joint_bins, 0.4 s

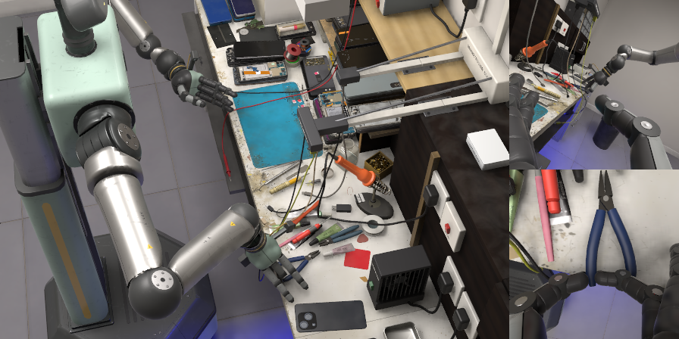R joints 33 86 -56 132 -55 -30 -164, 407 -355 5, 37 4 -93, 31 -95 8, 6, tips 0 -15 129, 23 90 139, 0 8 132, -23 94 136. L joints -6 77 -53 127 15 42 151, 324 112 138, 28 -95 17, -91 -19 38, 67, tips 0 10 145, 23 -85 142, 0 -74 147, -23 -85 142. Torso joints 649. Camera 152 -1354 1642, 13 62 -77, 97 -23 -2

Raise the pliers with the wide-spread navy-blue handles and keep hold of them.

128 128 128 128 128 128 128 17 128 120 132 128 128 128 128 140 136 128 131 126 128 128 128 128 128 128 128 134 128 128 128 128 128 128 128 128 128 128 128 128 128
